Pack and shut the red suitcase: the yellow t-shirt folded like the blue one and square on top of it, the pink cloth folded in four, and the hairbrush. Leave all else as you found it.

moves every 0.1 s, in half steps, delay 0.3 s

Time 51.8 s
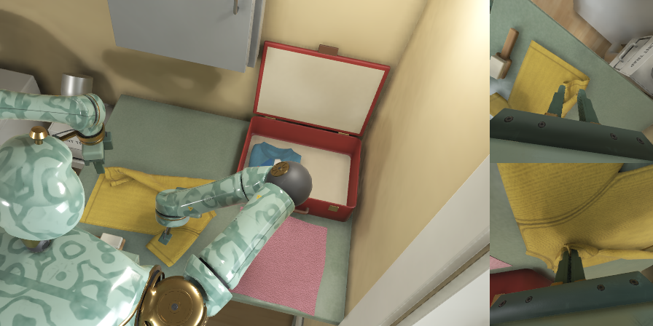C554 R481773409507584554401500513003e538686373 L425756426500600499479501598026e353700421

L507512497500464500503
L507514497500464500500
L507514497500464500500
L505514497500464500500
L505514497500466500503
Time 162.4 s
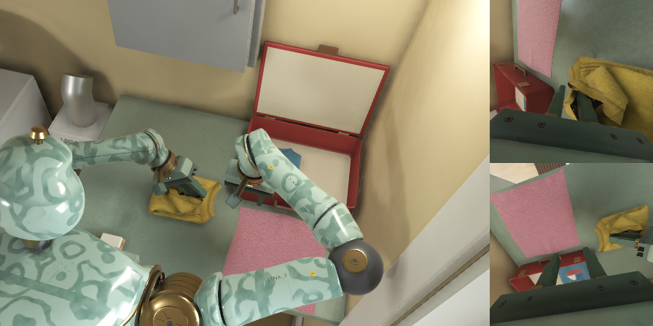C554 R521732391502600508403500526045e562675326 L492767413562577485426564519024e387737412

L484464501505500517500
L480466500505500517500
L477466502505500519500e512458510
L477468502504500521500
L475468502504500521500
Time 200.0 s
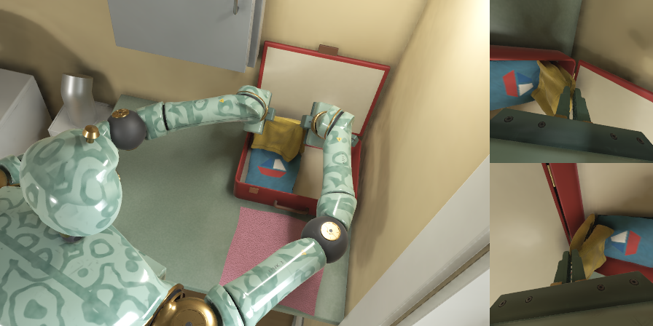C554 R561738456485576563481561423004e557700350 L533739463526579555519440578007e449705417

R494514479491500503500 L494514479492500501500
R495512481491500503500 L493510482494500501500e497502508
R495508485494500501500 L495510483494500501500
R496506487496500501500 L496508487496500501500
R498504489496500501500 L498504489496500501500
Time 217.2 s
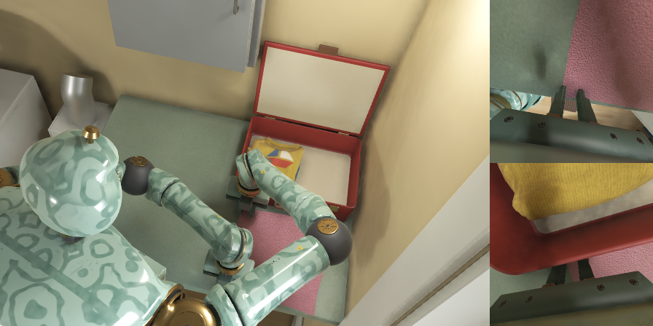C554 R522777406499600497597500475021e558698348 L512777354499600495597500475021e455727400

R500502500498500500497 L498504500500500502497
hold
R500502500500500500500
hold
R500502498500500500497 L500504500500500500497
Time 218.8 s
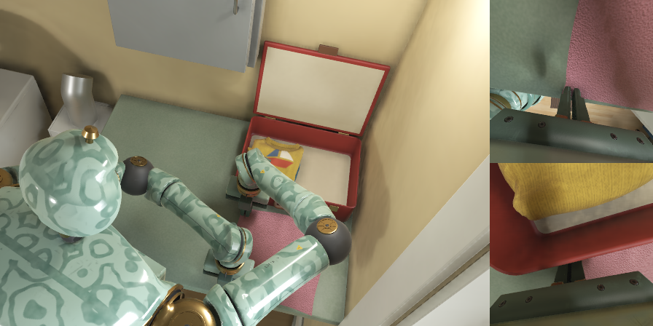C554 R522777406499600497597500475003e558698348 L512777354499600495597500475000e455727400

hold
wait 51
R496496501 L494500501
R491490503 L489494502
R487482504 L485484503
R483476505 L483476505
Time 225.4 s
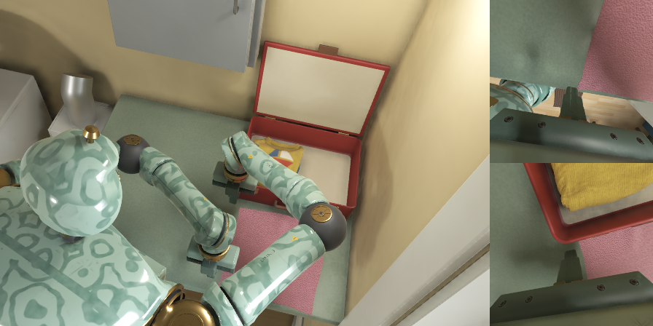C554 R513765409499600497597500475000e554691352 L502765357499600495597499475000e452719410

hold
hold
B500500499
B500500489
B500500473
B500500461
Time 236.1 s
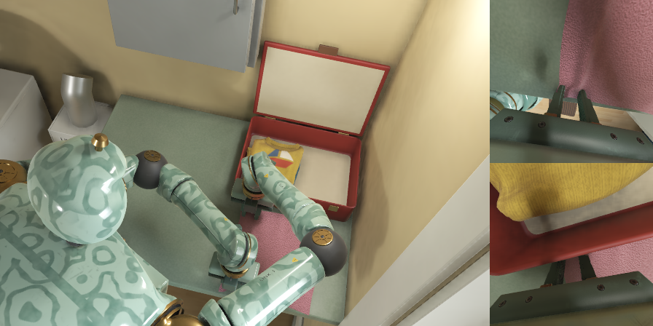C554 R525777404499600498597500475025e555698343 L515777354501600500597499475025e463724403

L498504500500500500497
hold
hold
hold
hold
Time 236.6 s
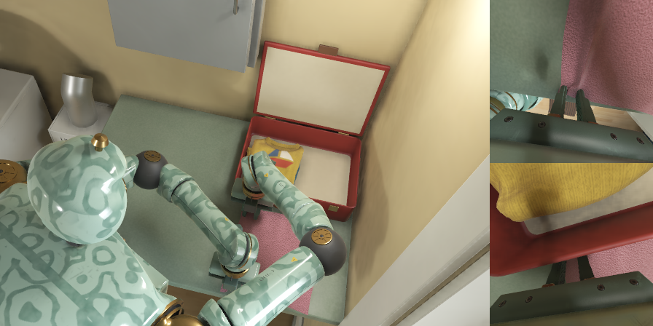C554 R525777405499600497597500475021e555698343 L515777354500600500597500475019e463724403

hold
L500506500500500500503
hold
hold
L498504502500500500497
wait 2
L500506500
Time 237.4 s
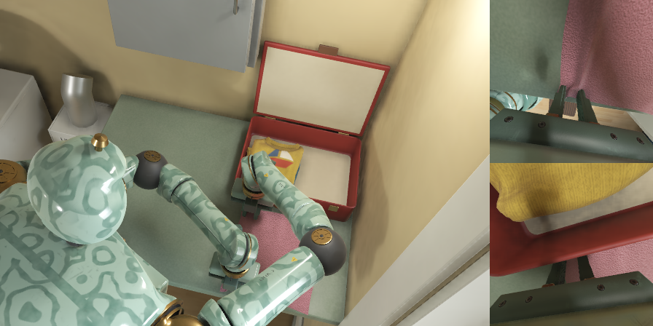C554 R525777405499600497597500475021e555698343 L516777354500600500597500475022e463724403

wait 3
L500504500500502500503
hold
L500506500500500500497
hold
hold
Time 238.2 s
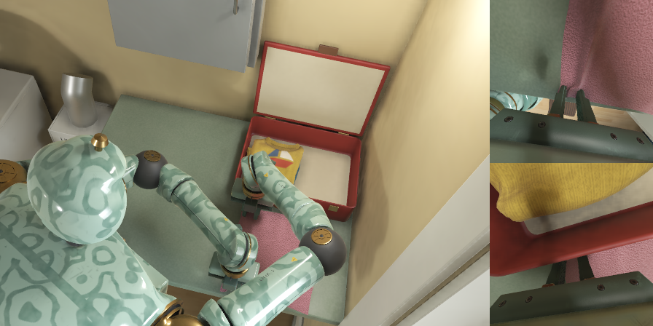C554 R525777405499600497597500475021e555698343 L515777354500600500597500475022e463724403

hold
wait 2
L498504500500500502503
hold
L500506500500500500497
hold
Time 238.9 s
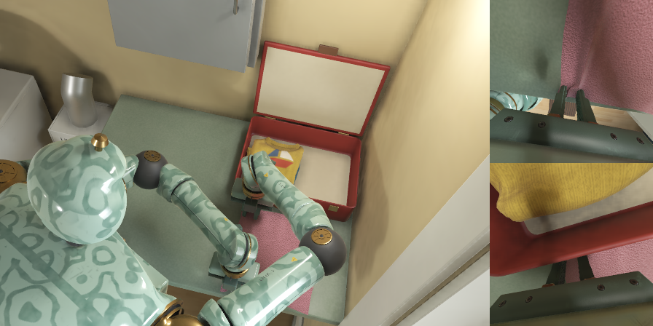C554 R525777405499600497597500475021e555698343 L515777354500600500597500475021e463724403

hold
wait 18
R500504498500500500496 L500504500500500500497
hold
hold
R500504500
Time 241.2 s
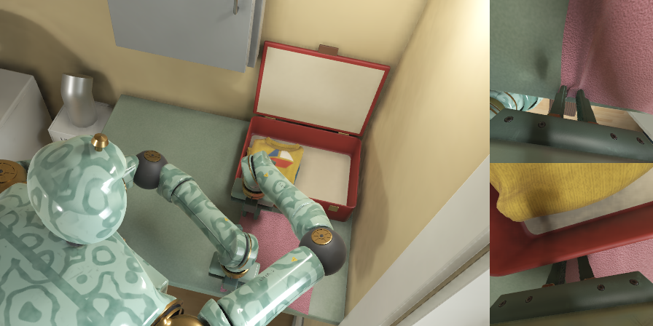C554 R525777405499600497597500475021e555698343 L515777354500600500597500475019e463724403

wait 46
R500504500500500500495 L498504500500500500496
hold
hold
hold
hold
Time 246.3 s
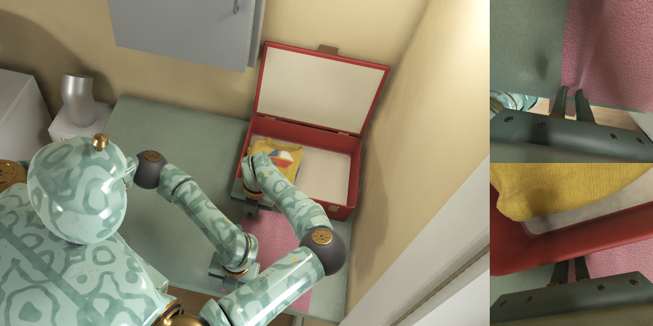C554 R525777404499600498597500475013e555698343 L515777354501600500597500475017e463724403

hold
R500504500500500500497 L500504500500500502496
R500504500500500500497
R500504500500500500497
hold
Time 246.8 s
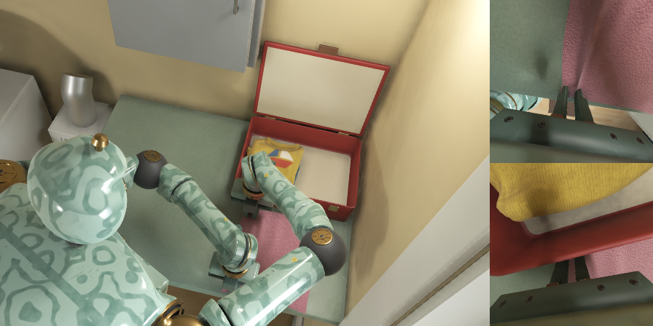C554 R525777404499600498597500475013e555698343 L515777354500600500597500475009e463724403

L500506500500500500497
hold
L498504500500500500504
hold
R500504500500500500495 L498506500498500500495
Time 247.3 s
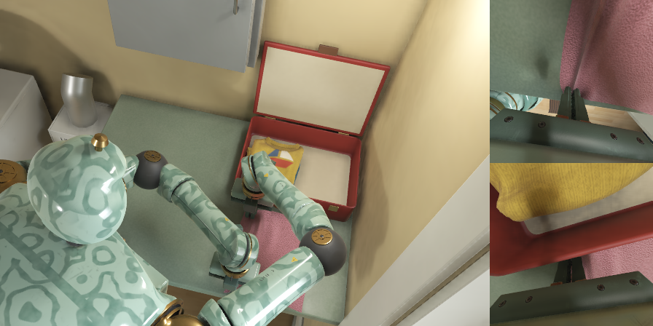C554 R525777404499600497597500474004e555698343 L515777354500600501597500475003e463724403

hold
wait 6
R500500500 L498500500
R498496500 L496496499
R496490501 L494490501
R494484501 L492484501e499496504
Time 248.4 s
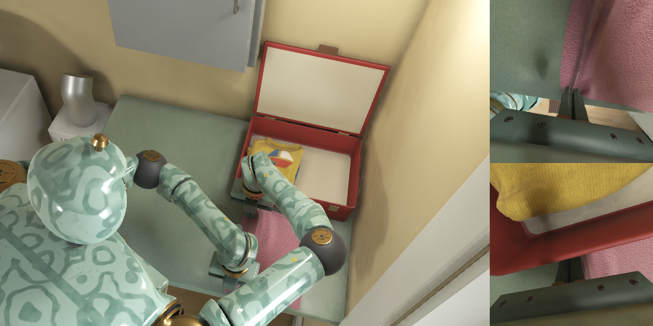C554 R525777404499600497597500474002e555698343 L515777354500600500597500475002e463724404

R492480501 L492480501
R491478503 L490480500
R489474504 L489476502
R487472504 L485472503
R483470503 L481468503
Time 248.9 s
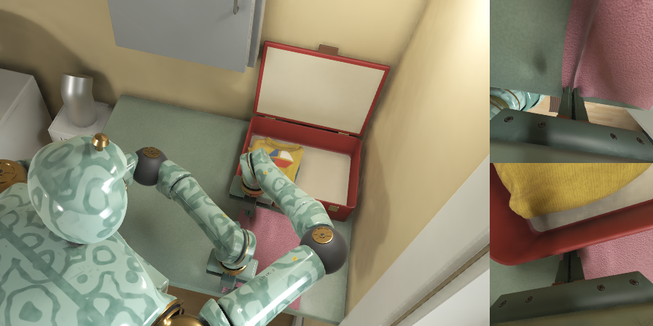C554 R524774405499600497597500474002e555697343 L514774355500600500597500475002e462723405

R481468505 L479468504
R477464506 L477466506
R475462506 L473464505
R475462506 L472462507
R473462505 L472460507
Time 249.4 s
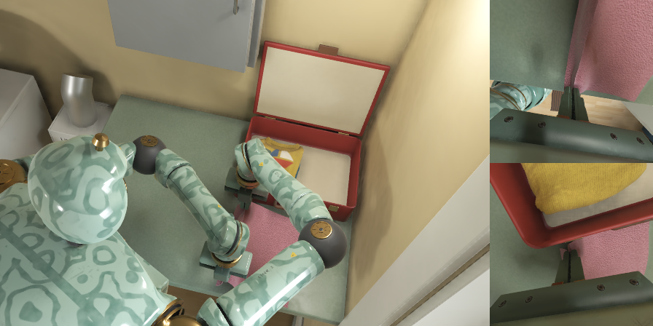C554 R520766406499600497597500475002e553692344 L510766356501600500597499475002e462717409

R472460507 L470460507
R472460509 L470460509e491470519
R470458511 L470460511e488470520
R469458513 L469460513e486466520
R471458513 L467460512e486464520
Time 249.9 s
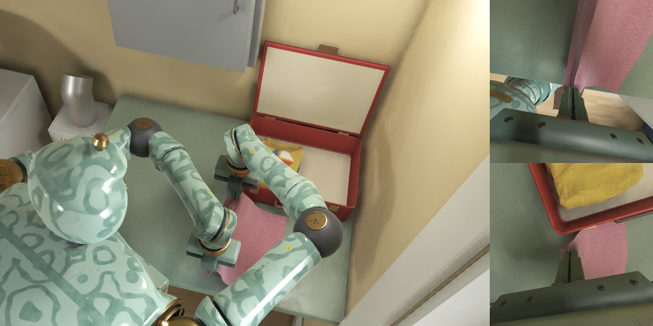C554 R513756408499600497597500474002e550687347 L502756358501600500597499475002e459709415

R469458515 L467458512e484464520
R467460514 L467460514e482464519
R469458517 L467460516502500502500e480464519
R469460517502500500500 L469460517
R470460519502500502500 L470460519502500502500
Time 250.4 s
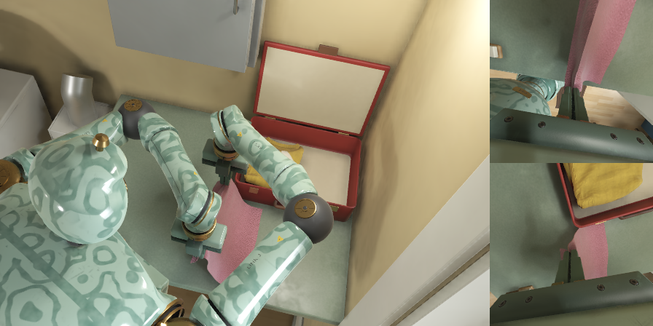C554 R505745411499600497597500475002e545681351 L494745361501600500597499475002e455700421

R471460523502500502500 L471460523501500504500
R473460528502500502500 L471460525
R473462528502500502500 L473462528499500504500
R472464530501500504500 L473464528
R474466530 L475468528501500504500
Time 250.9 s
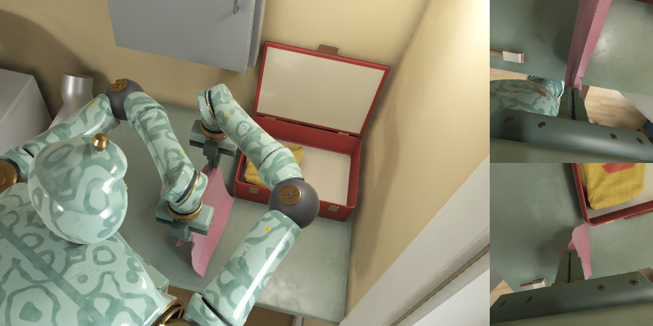C554 R498734417498600498597501475002e537675355 L486734367499600501597501475002e449690427

R475470528502500502500 L475472528
R473474526504500503500 L475474528
R473476526 L473478526502500502500
R473480526502500502500 L471480523501500504500e473490514
R472482521501500504500 L472482521501500506500e476492512
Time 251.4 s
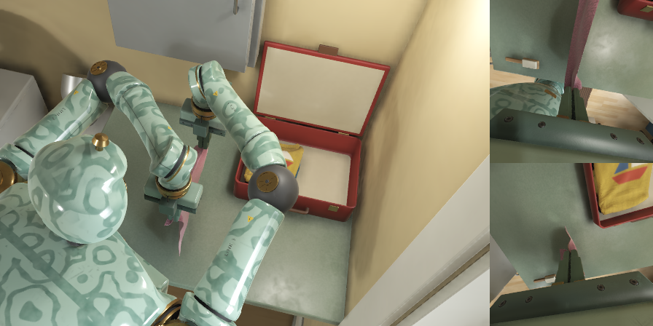C554 R491726425495600498597504475002e528672360 L479726375496600501597504475002e441682432

R474486520501500504500 L474486520501500506500e474484510
R474486520503500505500 L474488518501500504500e472486511
R474488518 L475490516501500504500
R474490518502500502500 L475490516501500504500
R477492516501500504500 L477492516501500504500
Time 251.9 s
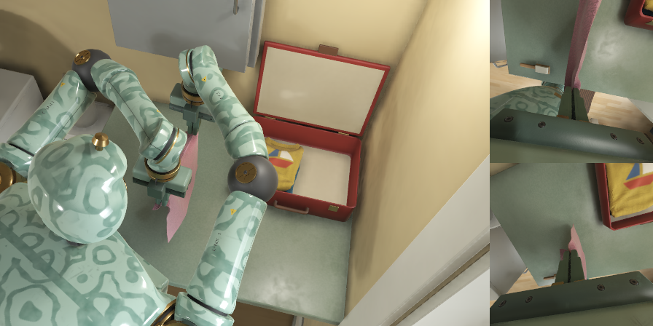C554 R484721431492600499596508475002e518671364 L472721381493600502597507475002e433678436

R479492513 L479492515
R482494511502500502500 L482494511502500502500
R484494511502500502500 L482494509501500504500
R484496509 L484496507e484486501
R488496508 L489498506e482482499
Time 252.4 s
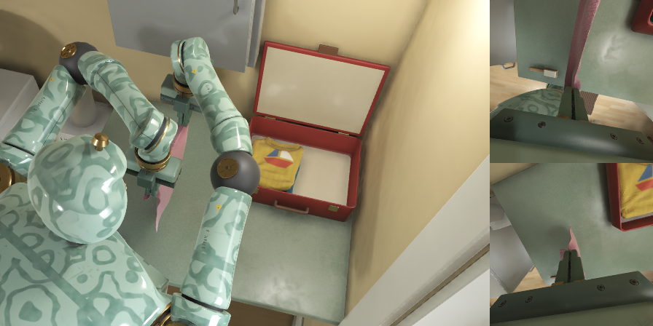C554 R478719435489599500596511475002e511672367 L466719386490599502596510475002e426676438

R491498505 L493498503
hold
hold
R500498498
R500498498500500502500
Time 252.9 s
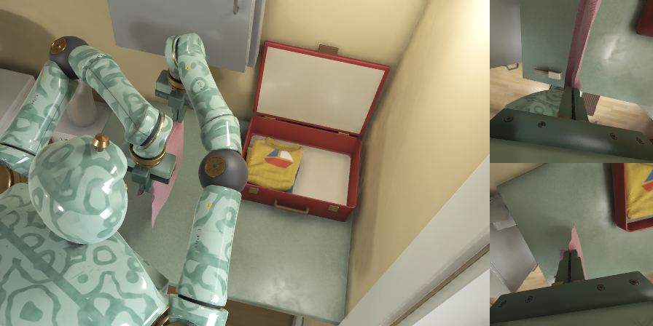C554 R475718438488599501596512475002e505673369 L463718388489599503596512475002e422673439

hold
hold
hold
hold
hold
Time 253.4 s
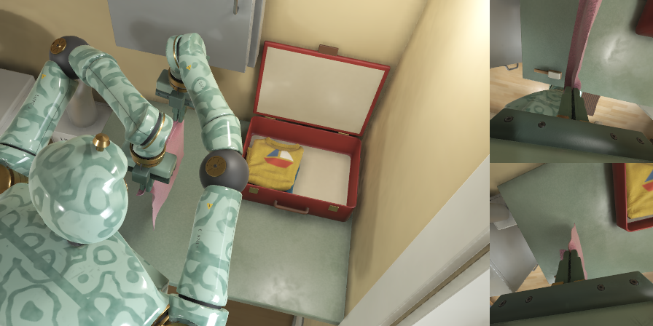C554 R475718437487599500596512475002e505673369 L464718388489599503596512475002e422673439

hold
hold
hold
hold
hold
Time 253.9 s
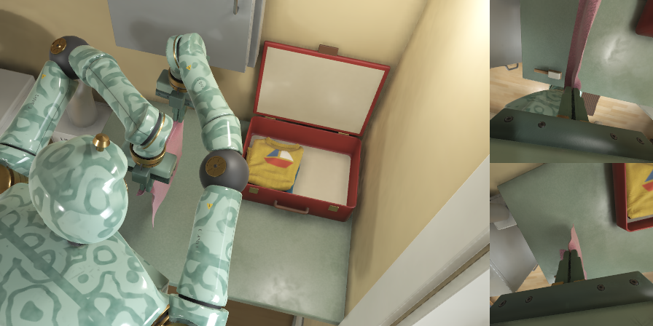C554 R475718437487599500596512475002e505673369 L464718388489599503596512475002e422673439

hold
hold
hold
R502504498 L500504498
R504508499500500498500 L502508498
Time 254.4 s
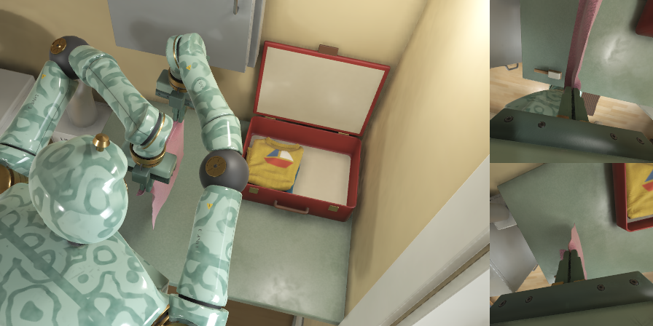C554 R475718437487599500596512475002e505673369 L464718388489599503596512475002e422673439

R507512497 L507512497
R509514497500500498500 L509514497500500498500
R511516498500500498500 L511516496499500496500
R513518496498500498500 L511518496
R515520495499500496500 L513520494498500498500
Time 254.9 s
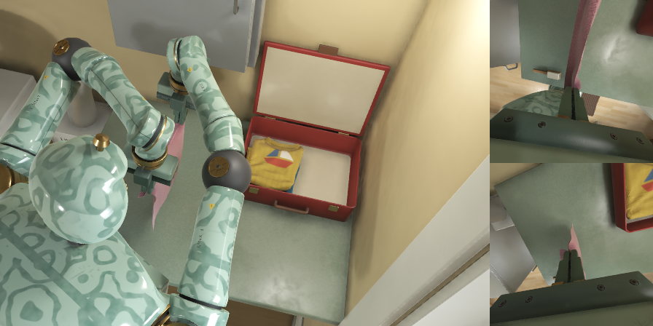C554 R476720437488599500596511475002e507674369 L465720387489599503596512475002e423674439

R517522495 L518522493501500496500
R519522495501500496500 L519522493501500496500
R521524494 L519524493
R523524494498500498500 L521524494498500498500
R526524492498500498500 L526524492499500496500
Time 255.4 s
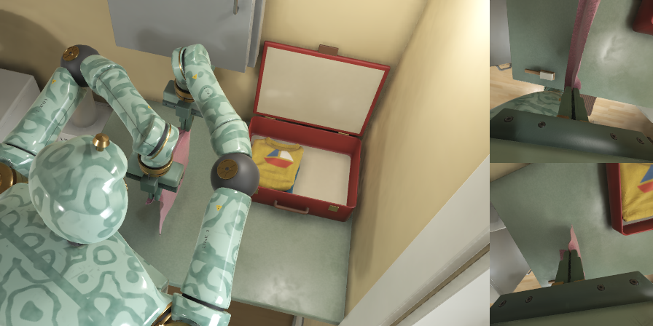C554 R480726436491600500596509475002e511676369 L469726386492600502596508475002e426679439

R526526492499500496500 L526526492499500496500
R526526492 L526526492499500496500
R526526492501500496500 L526526492
R528526493499500496500 L528526491499500496500
R528526493 L526526490
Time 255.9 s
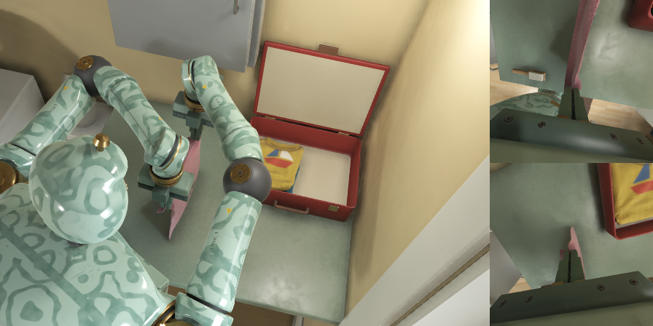C554 R487733434494600499597506475002e517678368 L475733385494600501597506475002e431685439

R526524492500500498500 L526524492
R526524492500500498500 L524524492501500496500
R524524492498500498500 L523522494e516532493
R521522494498500498500 L521522494498500498500
R519520493501500496500 L519520493498500498500
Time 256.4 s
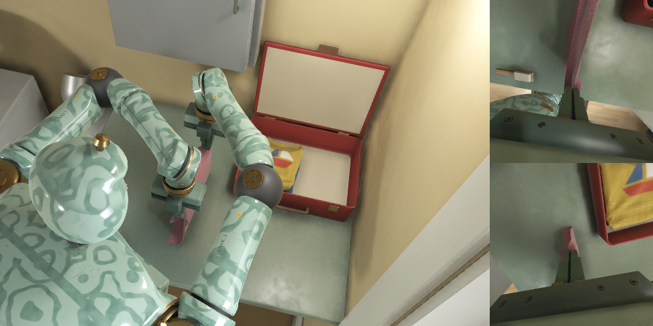C554 R494740433496600499597503475002e522681366 L482740383497600501597504475002e437692437

R519518493 L519520493
R517516495500500498500 L518518493500500498500
R515514497 L515514495
R513514496 L511512496498500498500
R511510496500500498500 L509510495
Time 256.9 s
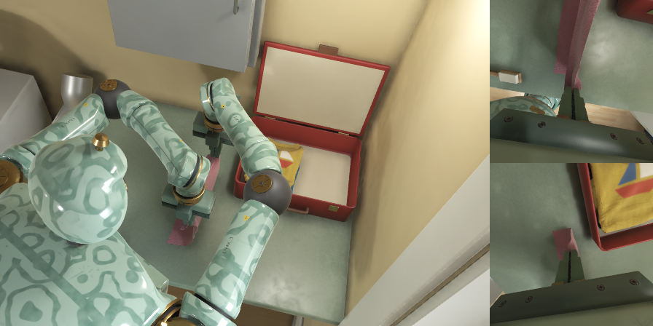C554 R499745431498600498597501475002e527683365 L488746381499600500597502475002e441699435

R509508497 L509508497500500498500
hold
hold
hold
hold
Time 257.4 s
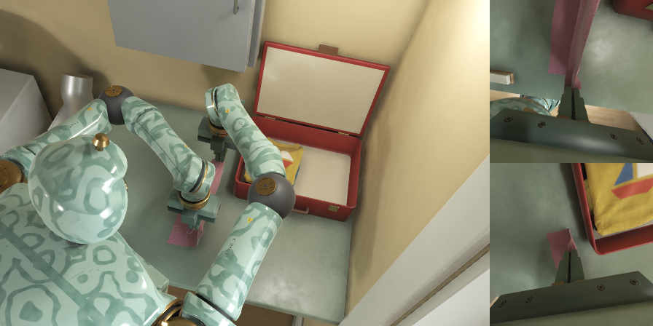C554 R502749430499600498597500475002e529685364 L491749381500600500597500475002e442702433

hold
R496492499 L496494499
R492484501 L492486501
R486478501500500502500 L486478501
R483474503 L484474501500500502500
R479470504 L479470502
R477468504502500502500 L477468504502500502500
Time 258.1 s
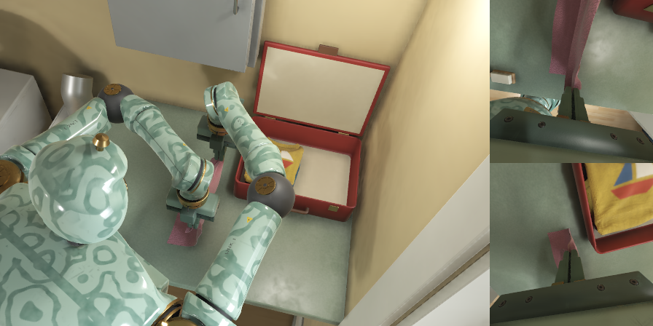C554 R501747431499600498597500475002e528684364 L490747381500600500597500475002e442701434

R473466505 L473466505502500502500
R471464505502500502500 L471466503501500504500
R467466504 L467466504
R464466506501500504500 L464466506499500504500
R462466506 L462466506501500506500
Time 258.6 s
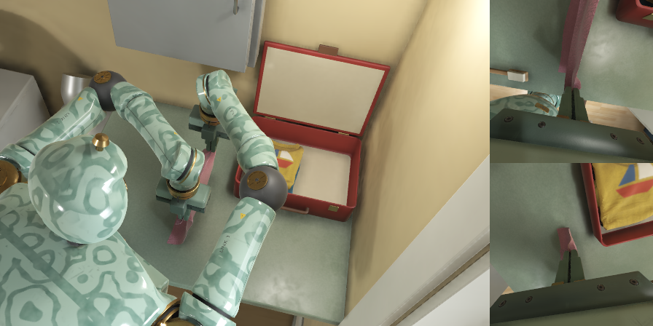C554 R496739432497600498597502475002e524680365 L484739382498600501597502475002e438694436

R462466507501500504500 L462466506501500506500e479470504
R460470505501500506500 L460472505501500506500
R460478505503500507500 L460478505501500506500
R462486506503500507500 L462486506503500507500
R464492506 L465494504501500506500
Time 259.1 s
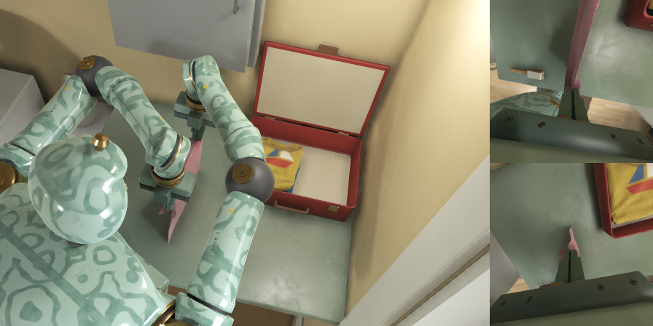C554 R486730434494600499597505475002e518677367 L475730384495600501597505475002e432685438

R468498507501500504500 L469500505501500506500
R471502505501500504500 L471500505
R479502504501500504500 L477500502501500504500
R484502501 L484502501
R490500500 L490502500
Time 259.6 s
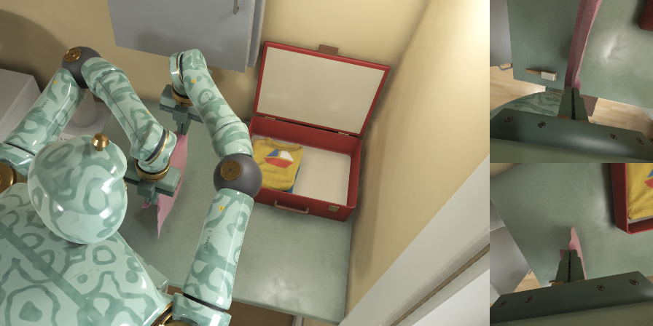C554 R477728435489599500596510475002e512676368 L465728386490599503596511475002e426680440

hold
hold
R500500498
R502502498 L505502497
R506506499 L507506497
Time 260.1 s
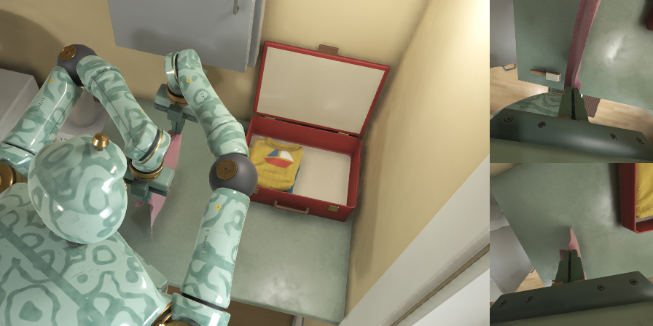C554 R474728436488599500596512475002e510677369 L462728386488599503596512475002e424680441

R509510497500500498500 L509510497500500498500
R511512496 L511512496
R513514494500500498500 L513514494498500498500
R517516495498500498500 L515516495499500496500
R519518495499500496500 L517518495
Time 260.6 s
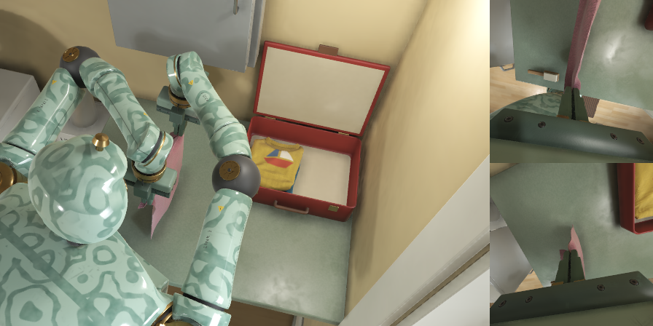C554 R475730436489599500596511475002e511678369 L464730386489599503596511475002e425681441

R519520495499500496500 L518520493499500496500
R519522493499500496500 L519520493
R521524494 L521522494499500496500
R523524494501500496500 L524524492e519534497
R526524492501500496500 L526526492499500496500
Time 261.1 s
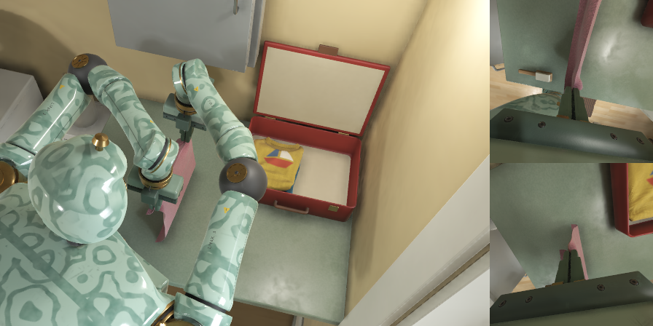C554 R480735434491600499596508475002e515679369 L468735384492600502596508475002e428685440

R526526492499500496500 L526526492
R526526492 L526526492499500496500
R526526492499500496500 L526526492
R528526493 L526528492499500496500
R528526493501500496500 L526526490
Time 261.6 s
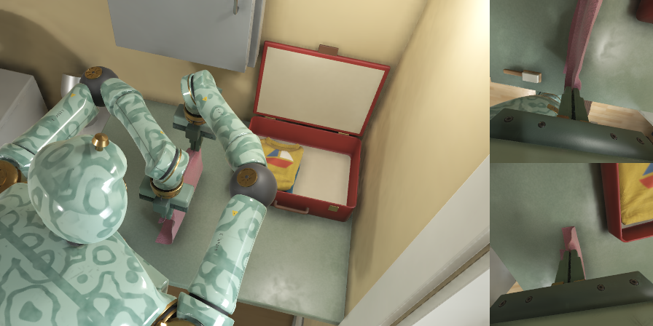C554 R486742433494600499597505475002e520682367 L475742383495600501597506475002e433694439

R528526493501500496500 L526526490501500496500
R526524492 L526524492501500496500
R524524492498500498500 L526524492
R523522494 L523522494498500498500
R521522494 L521520494
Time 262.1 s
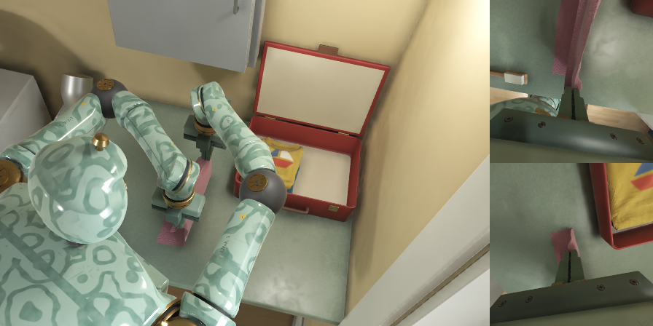C554 R494749431498600498597502475002e525685366 L482749381498600501597503474002e438701437

R519520493500500498500 L519520493
R519516493 L518518493500498498500
R517514495 L515516495
R513514496 L515512497500500498500
R511510496 L511510496e505520493
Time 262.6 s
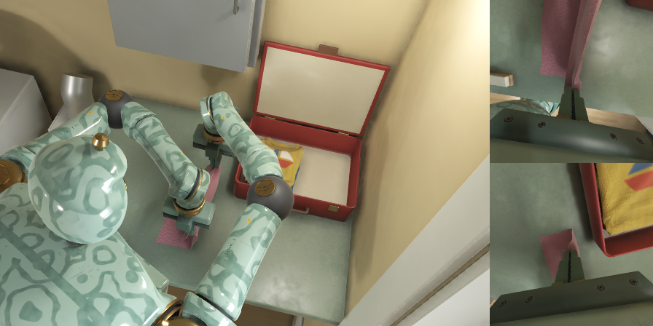C554 R500755429499600498597501475002e529688365 L488755380499600500597501474002e441707434

R509506497 L509508495
R504504499
hold
hold
hold
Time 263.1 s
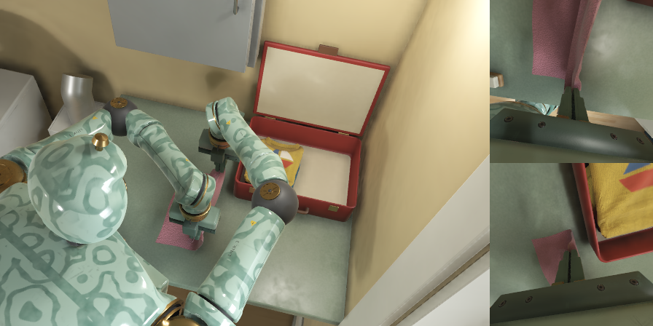C554 R503758428499600498597500475002e531689363 L491758379500600500597501475002e443711432

R502502498 L500502498
R504506499 L502508498
R504512499 L504512499
R502514498 L504514499
R502516498 L502516498
R500516498 L500516498
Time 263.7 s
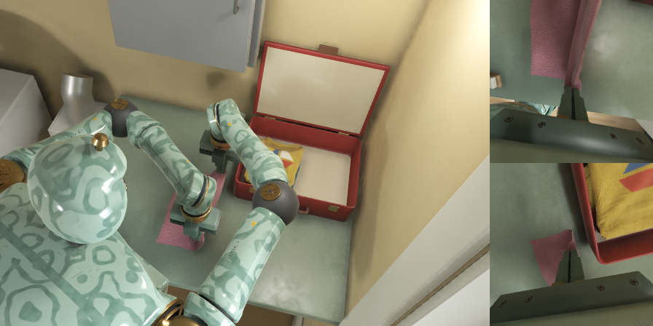C554 R503759428499600498597500475002e531690363 L492760378499600500597501475002e443712431

R494516501 L494516499
R487516502 L487516502
R481516505500500498500 L481516505
R479516506 L477516504
R477516506 L475516504
